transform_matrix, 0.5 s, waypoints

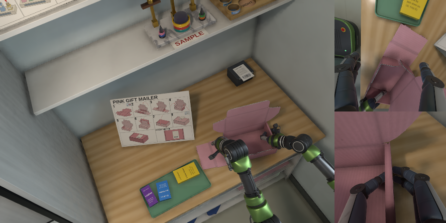R 693 -114 28, 72 -18 -68, -23 -97 1, 6, tips 0 -11 143, 12 12 145, -12 12 145. L 653 192 147, 9 -3 -100, 99 13 8, 126, tips 0 75 146, 12 -74 147, -12 -74 146. Base. Camera 181 512 1411, 55 -13 -83, -42 -90 -14
right matrix: 0.660 -0.230 0.715 0.693 -0.147 -0.973 -0.176 -0.114 0.737 0.011 -0.676 0.028; gripper: 0.006; thumb: 0.000 -0.011 0.143; index: 0.012 0.012 0.145; middle: -0.012 0.012 0.145
left matrix: -0.132 0.987 0.089 0.653 0.990 0.135 -0.033 0.192 -0.045 0.084 -0.995 0.147; gripper: 0.126; thumb: 0.000 0.075 0.146; index: 0.012 -0.074 0.147; middle: -0.012 -0.074 0.146
base: 0.000 0.000 0.000

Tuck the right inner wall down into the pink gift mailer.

right matrix: 0.652 -0.139 0.745 0.699 -0.079 -0.990 -0.115 -0.139 0.754 0.016 -0.657 0.027; gripper: 0.000; thumb: 0.000 0.009 0.133; index: 0.012 -0.006 0.138; middle: -0.012 -0.004 0.139
left matrix: -0.316 0.948 0.032 0.652 0.937 0.318 -0.144 0.191 -0.147 -0.015 -0.989 0.146; gripper: 0.098; thumb: 0.000 0.057 0.146; index: 0.012 -0.055 0.147; middle: -0.012 -0.055 0.146
